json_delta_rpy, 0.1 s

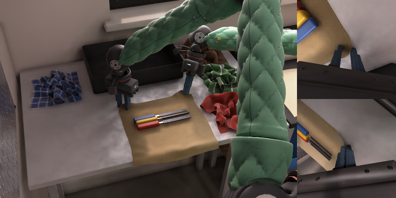R 727 279 23, -42 28 -87, 72 -48 -50, 2. L 680 519 13, -1 -2 -100, 57 82 -3, 23. Camera -356 519 943, 75 -7 -66, -9 -100 0

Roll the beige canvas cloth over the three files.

{"right": {"grip": 0.01}, "left": {"position": {"x": -0.9, "y": -1.5, "z": 0.5}, "grip": 0.14}}
